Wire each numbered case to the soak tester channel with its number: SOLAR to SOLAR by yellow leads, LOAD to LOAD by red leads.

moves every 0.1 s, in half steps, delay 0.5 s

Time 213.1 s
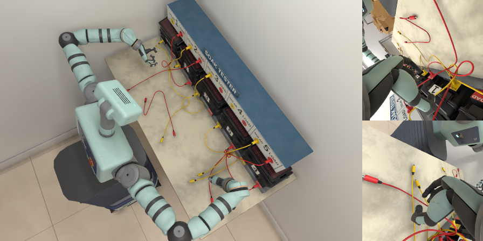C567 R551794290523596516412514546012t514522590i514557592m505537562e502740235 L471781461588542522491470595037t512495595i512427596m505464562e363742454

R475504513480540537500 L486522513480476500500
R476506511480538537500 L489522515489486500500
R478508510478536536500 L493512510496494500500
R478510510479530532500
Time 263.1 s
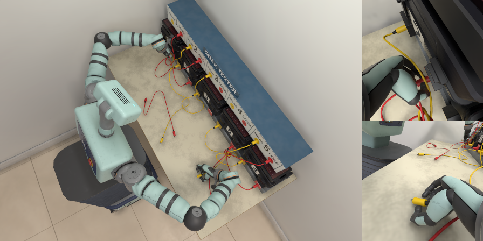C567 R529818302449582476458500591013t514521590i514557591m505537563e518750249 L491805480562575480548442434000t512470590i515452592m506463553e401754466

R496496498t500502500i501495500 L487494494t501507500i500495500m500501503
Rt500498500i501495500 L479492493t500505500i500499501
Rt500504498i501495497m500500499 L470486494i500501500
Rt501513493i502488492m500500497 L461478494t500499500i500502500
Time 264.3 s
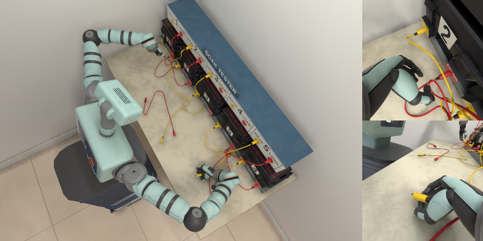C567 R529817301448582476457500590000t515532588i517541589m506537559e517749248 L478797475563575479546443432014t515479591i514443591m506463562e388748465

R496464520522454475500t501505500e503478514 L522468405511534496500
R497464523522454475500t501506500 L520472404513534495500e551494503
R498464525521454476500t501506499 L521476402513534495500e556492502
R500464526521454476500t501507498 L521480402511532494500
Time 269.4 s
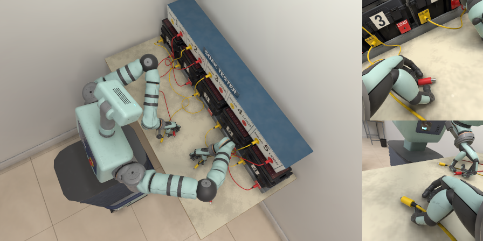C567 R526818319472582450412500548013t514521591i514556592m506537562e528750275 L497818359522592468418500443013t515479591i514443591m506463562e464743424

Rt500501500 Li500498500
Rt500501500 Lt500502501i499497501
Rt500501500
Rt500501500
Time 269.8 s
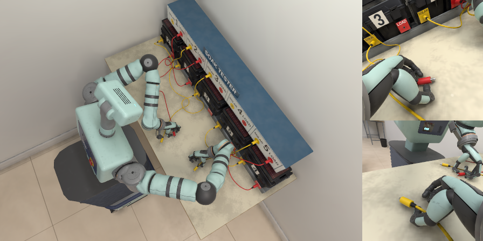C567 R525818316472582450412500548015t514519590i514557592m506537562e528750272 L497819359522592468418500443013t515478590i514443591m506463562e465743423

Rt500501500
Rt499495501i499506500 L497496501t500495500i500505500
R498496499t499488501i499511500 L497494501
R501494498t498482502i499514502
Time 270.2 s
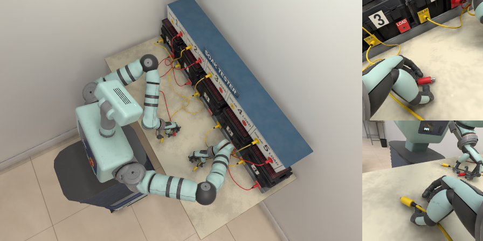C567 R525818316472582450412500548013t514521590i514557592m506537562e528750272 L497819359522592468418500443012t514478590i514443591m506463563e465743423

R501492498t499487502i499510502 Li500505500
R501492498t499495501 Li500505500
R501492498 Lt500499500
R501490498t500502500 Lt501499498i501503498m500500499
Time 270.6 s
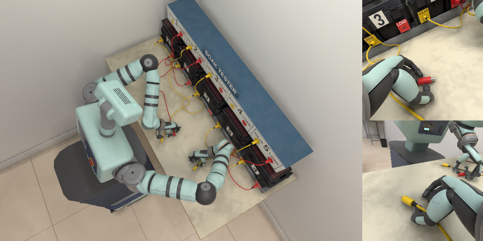C567 R525818316472582450412500548014t514521590i514558592m506537562e528750272 L497819359522592468418500443012t514478590i514444591m506463563e465743423

R501490498 Lt501489494i502511493m500500498
R501490498 L497494501t503480488i504518487m500500497
R500488500 L497488501t503478486i505519486
R498486499 L499478502500496500500t503478486i505520486m500500497
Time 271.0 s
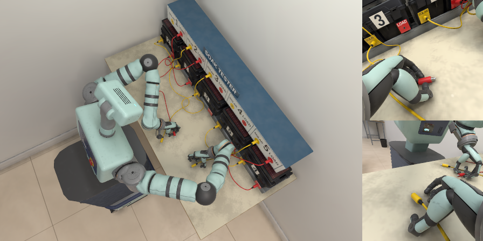C567 R525817315472582450412500548036t513505593i513571594m506537562e528750272 L497818359522592468418500443005t514473591i515449592m506463563e465742423

R498486499 L503462503497488501500t502479487
R501486498501502498500 L507456505490476502500t501483491i503517490m500500497
R503484499503504497500 L512460507485460504500t501485491i504515490
R503482497507506494500 L518466510482450505500m500500497
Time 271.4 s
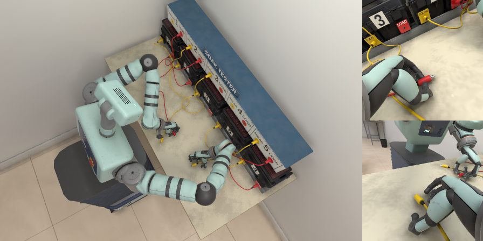C567 R526815315472582450412500548034t512507593i513571594m506537562e527749271 L497818359522592468418500443002t515472589i515452590m506463561e464742423

R507478494509508493500 L519472511480448506500t501482489i504517488
R509476495512508492500e492486483 L520476513480448506500t502480487i505519486m500500498
R508476497512508492500 L524480515480448506500t502478485i505521484m500500498
R506478496509508495500 L528484516478450506500
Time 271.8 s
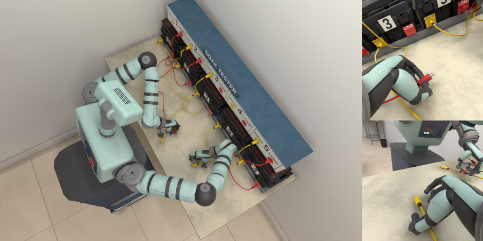C567 R527813315472582450413500549034t513507593i513571594m506537562e527748270 L498811359525591467424497435001t516471590i515452591m506463558e463738424

R503484497506506496500 L530488517477450508500m500499498
R501490498 L531490518477450508500i505521483
L533492519475450507500
L533494519475450507500e506538507
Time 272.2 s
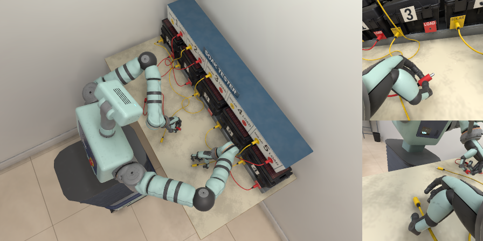C567 R529809314474588459416500554034t512507593i513571594m506537562e524744264 L504804362535587465460480411001t516471590i515452591m506463555e463739423

R497496501 L531498518477452508500
R497496501501500498500 L531502520477454508500
L530504517477456508500
L530506517482466507500
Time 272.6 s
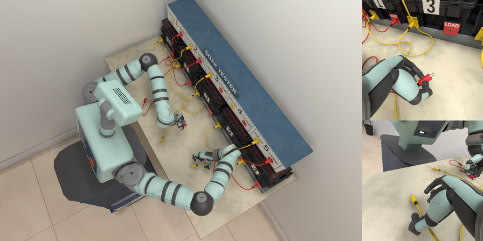C567 R530806313475590464418500557034t512507593i513571594m506537562e523744262 L511803365542584465493464407001t516471590i515452591m506463553e464742424

L532510521490482502500
L525510517496492500500
L511504509
hold
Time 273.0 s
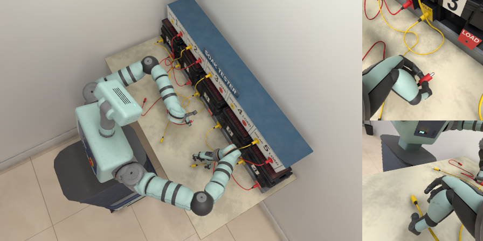C567 R530806313475590464418500557034t512507593i513571594m506537562e523743262 L519803370550580467529449419001t515471590i516452591m506462553e465749425

hold
L496496498
hold
hold
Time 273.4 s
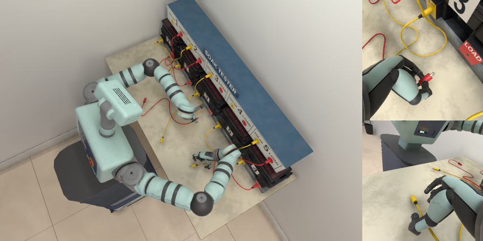C567 R531806313476590464418501557034t512507593i513571594m506537562e523743262 L526805373552579468544443431001t515471590i516452591m506462553e466754425

L496496498
hold
hold
hold
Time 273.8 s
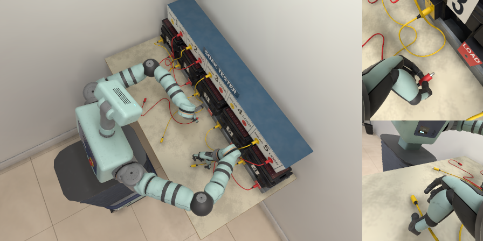C567 R530806313476590464418501557034t512507593i513571594m506537562e523743262 L526805374552579468544443431001t515471590i516452591m506462553e466754425

R494498499502510496500t500505498i500495498 L507496505500502500500
R489498500505522493500t501511498i501490498 L515498511500504500500
R487498499508530492500t501512498i501489498 L520498513500504500500
R486500498509534489500t501506499i501494499 L521496516501506498500
R484500497508538486500i501495500 L523496517499506497500
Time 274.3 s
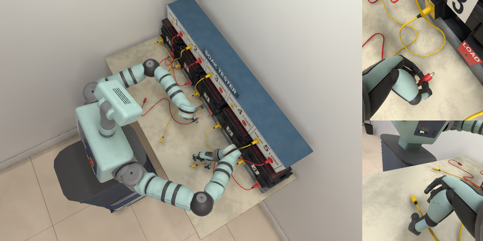C567 R530806313475590464418501557034t512507593i513571594m506537562e523743262 L526805373552579468544443431001t515471590i516452591m506462553e466754425

R484500497507538488500i500496500 L523498517498506499500
R483500499509538489500 L523498517500506500500
R485500500510538487500t500502500i500498500 L521496516501504498500
R486500498509536489500t500504500 L517496512
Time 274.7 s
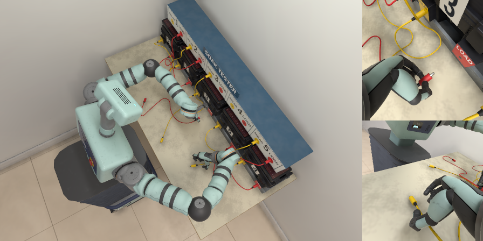C567 R529807313474592470427502568022t513516591i513563592m506537562e520743256 L529806375551579467543443430001t515471590i516452591m506462553e466754424

R486500498508532491500t501505499i501495498 L513498510
R487500499506524492500t500501500i500500499 L509498508
R492502499504518495500t500502499i500497499 L508496506
R494518499t500500501i499502501 L505496504
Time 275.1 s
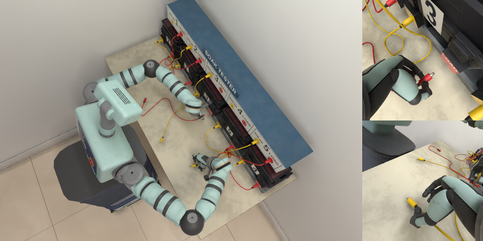C567 R526808313477596483450503586017t514518591i514558592m506537562e512743244 L535806378550579464539443428001t515471590i516452591m506462553e467754424

R496534500501502498500
R497534501
R497524501i500501500
R497514501t500500499
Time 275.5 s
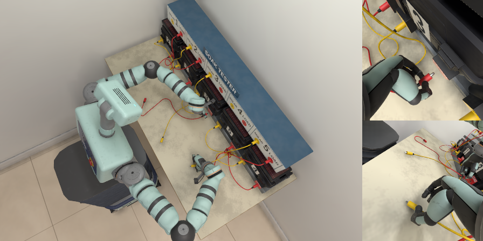C567 R524808313482598494472501596012t514522590i515555591m506537562e504743235 L539806381550579464538443427001t515471590i516452591m506462553e467755423

R497506501
hold
hold
hold
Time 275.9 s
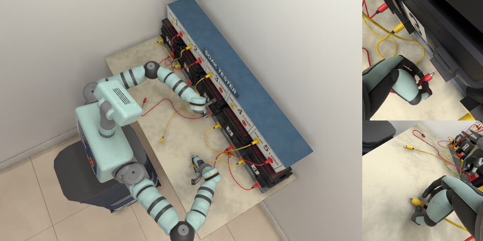C567 R523815313483598496476500597012t514522591i514556591m506537562e505744235 L540806381550579464538443427001t515471590i516452591m506462553e467755422

hold
hold
hold
hold
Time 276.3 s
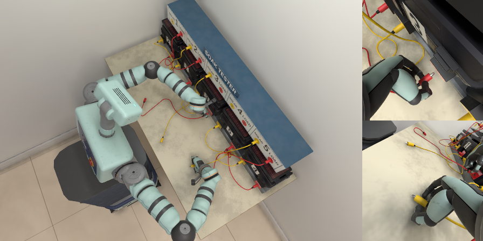C567 R523817313483598496476500597012t514522590i514557591m506537562e505744236 L540806381550579464538443427001t515471590i516452591m506462553e467755422

L499498502
L503498503
L504496506
L504496506
L505496504
L505496504
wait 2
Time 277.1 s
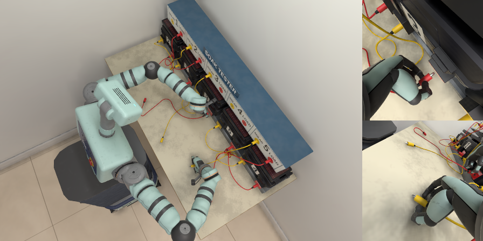C567 R523817313483598496476500597012t514522590i514557591m506537562e505744236 L541806382550579464538443427001t515471590i516452591m506462553e468755422

hold
L501496503500488500500
L504494502500476500500
L507494503500478500500
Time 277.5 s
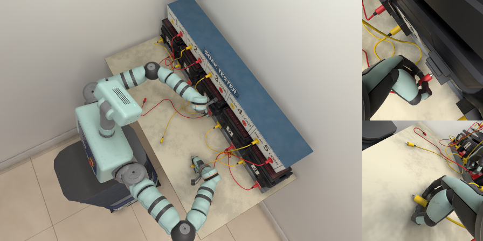C567 R523817313483598496476500597012t514522590i514557591m506537562e505744236 L542806382550579464538443428001t515470590i516452591m506462553e468755421

L511494505500488500500
L510494507t504479487i506522482
R499498502 L509496508
L505496509
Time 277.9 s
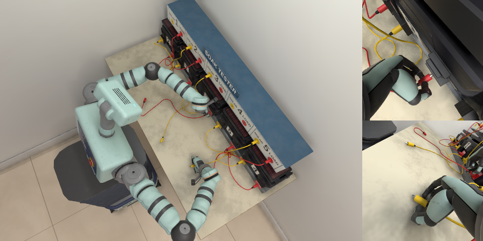C567 R523817313483598496476500597012t514522590i514557591m506537562e505744236 L542806382552579467543443430001t514470590i515452591m506462553e468755420

L503494508
L505494504
L506492502
L508494501
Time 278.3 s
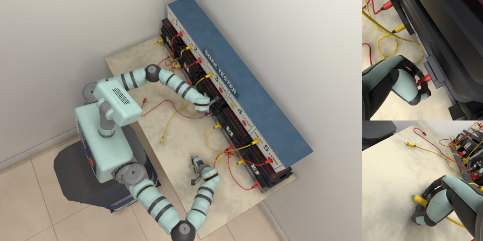C567 R523817313483598496476500597012t514522590i514557591m506537562e505745236 L544805383554579471548443434000t513470590i515452592m506462553e469754417

L509498500501500498500
L508500501t506480485i506522482
L507502505
L506500507
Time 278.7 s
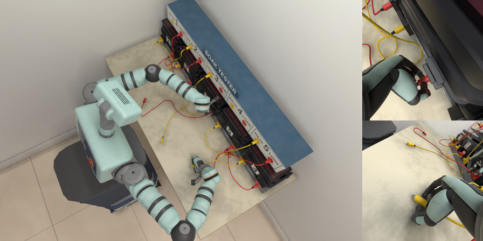C567 R523817313483598496476500597012t514522590i514557591m506537562e506745236 L544805383554579471548443434000t512470590i515452592m506462553e469754417

L505498509
L508498508
L508496506
hold
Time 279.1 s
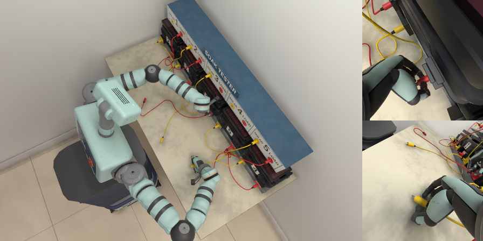C567 R523817313483598496476500597012t514522590i514557591m506537562e506745236 L544805383555579471548443434000t512470589i515451592m506462553e470755417

hold
hold
R498500499t501504500i501495500 L501496503t503489494i503513493
R497502501 L496496498t500501500i500501500
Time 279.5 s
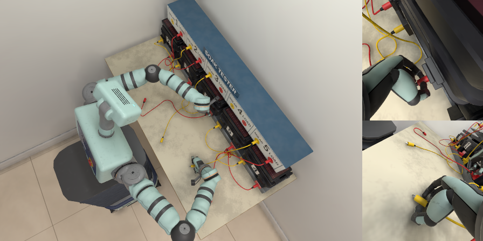C567 R523817313483598496476500597012t514522590i514557591m506537562e506745236 L545805383554579471548443434000t512470589i515451592m506462553e470755417

L494496498i500499500
Rt500503500i500495500 L494496498t500502500i500499500e503510499
Ri500495500 L493494497t500502500i500499500
Rt500502500 L489492500t500503500i500498500
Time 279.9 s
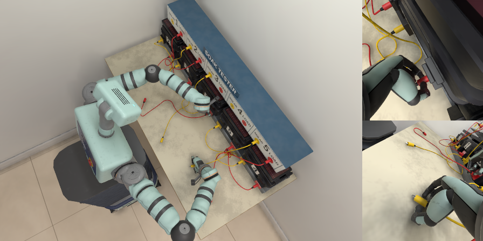C567 R523817313483598496476500597012t514522590i514557591m506537562e506745236 L544805383554579471548443434000t512470589i515451592m506462553e470755417

Rt500501499i501497498 L483484504t500507501i499493499m500501504
Rt501511494i502489493m500500498 L472478503t501506501i499493499m500500505
R497490501t502520488i504482486m500500497 L453474504501498503500i499495500m500500505
R497482501t503522486i505481485 L433474504502494505500i500499500m500500505
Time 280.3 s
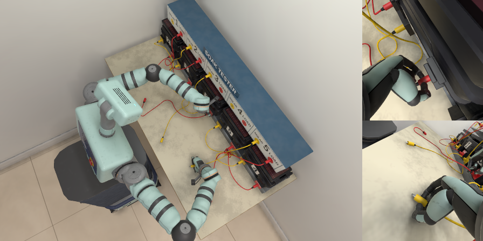C567 R523818313483598496476500597004t515526590i515550592m506537562e506745236 L544805383555579472548443434004t512472589i515449592m506462553e469755418

R498468506501492494500t503523485i504480486m500500497 L412474508505488509500t501500500m500500504
R498456510501482487500i504481488 L396476514508480512500m499501504
R498456514502468479500t503522486m500500497 L390480518510478517500
R497462516506456472500t504522486i504480486 L389482520512480518500
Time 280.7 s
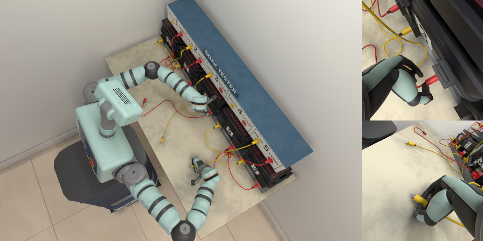C567 R523818313483598496476500597002t515527590i516547590m506537561e505745236 L539802383555579472548443434012t513478590i514443591m506463556e468753421

R498466514505450469500t505521487i505479484m500500498 L390486522512480518500
R500468515505450469500t505520488i505479483m500500498 L390488522512478518500
R499468517504450471500e514488519 L389490524514478517500e476490525
R498468519504450471500m500500498e515486520 L391492525516478518500e479494524
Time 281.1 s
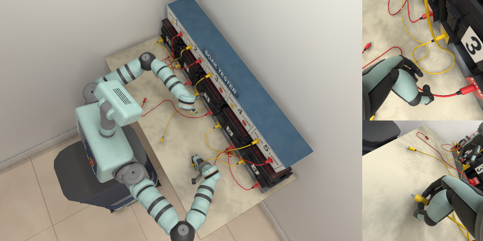C567 R524810315493600496463502593000t514530588i516547591m506537557e505743236 L517797386551584483561451438013t514478590i514443592m505464562e461745432

R500468520504450471500t504518489i505480484m500500498e515490520 L393494526515478520500
R502468520504450471500t503514493i504483488m500500498e515488522 L396498525518478519500
R501466522502450470500t503510496i503487491m500500498 L398502524520478520500e487494510
R503466523501452472500t502507498i502490493m500501499 L403504523522478520500e489488506
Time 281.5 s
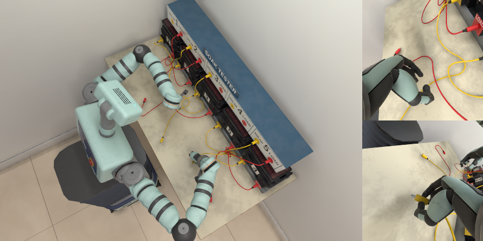C567 R525804318514599500435509576000t514530588i515547592m506537555e506742237 L496795391544590497573462443013t514478590i514443592m505464562e456741437

R505466524501450472500 L413510519524478521500e498492499
R505466524501450472500i502489493 L425516518523478518500e503502497
R507466525500450474500 L443522515514486513500e504520502
R508464527500450474500 L461524509508494508500
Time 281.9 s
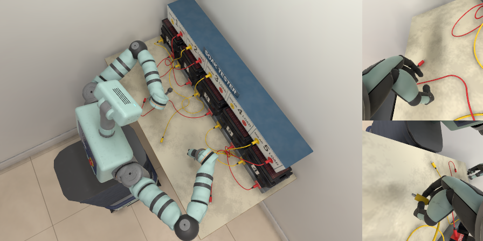C567 R526797323534593513415525546000t515530588i515547592m506537553e508739241 L472794397531594515585479452013t514478590i514443592m505464562e451740442

R507464529499450473500 L476516505
R508464527499450473500
R510464528498450475500
R510464528498450475500
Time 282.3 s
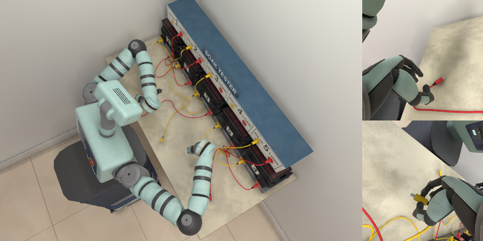C567 R528790329545585529411543512002t515528589i517547591m506538552e511737246 L455797401516593533593497464013t514478590i514443592m505464562e450739442

R511466529496448474500
R512464532493448475500
R512464532493450475500
R512466532493450475500
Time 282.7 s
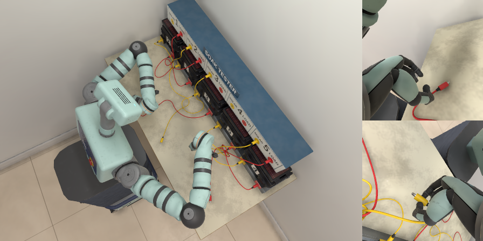C567 R530783335546576546423560478002t516528589i515547591m506538552e514733251 L451800402513593536594500465013t514478590i514443592m505464562e450743443

R513466530492448477500
R515466531492448477500
R515468531491450476500
R515470531489450476500t501511495i503489492m500500501
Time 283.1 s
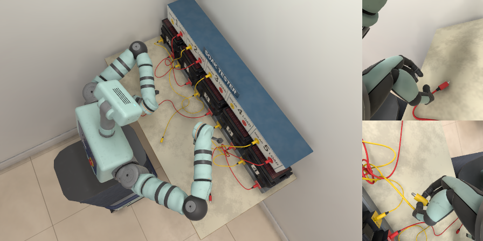C567 R533775343538570560449570450002t516528589i515547591m506538552e516730258 L451800402513593536594500465013t514478590i514443592m505464562e450743443

R515470531488448477500t501512495i503488492e498476536
R515470531485450478500t501515493i503486489
R518472529485452478500t502517491i504484488
R520476530488458482500t503519490i504482486
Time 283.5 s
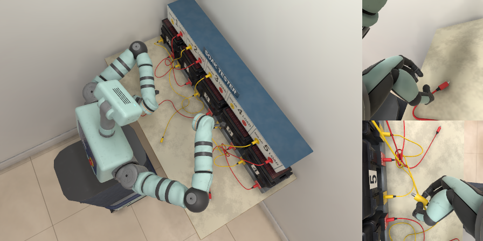C567 R537768350524569568486572432002t516528589i515547591m506538552e517726265 L451800402513593536594500465013t514478590i514443592m505464562e450743443

R522480529492474488500t504520488i505481485
R524482526496488494500t504521488i505480484
R515488515t503520488i504483487
Ri504483488
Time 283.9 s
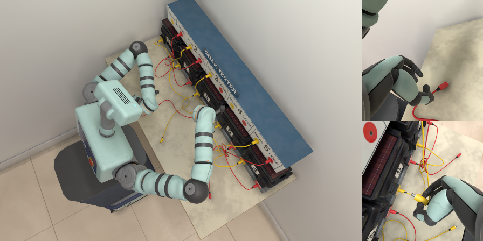C567 R540763357509573567525564427001t515529589i516547591m506538553e516721272 L451800402513593536594500465013t514478590i514443592m505464562e450743443

R496496498501500498500t503520487i504482487
R496496498t504520485i505481485
Rt504522484i505480483
Rt504522483
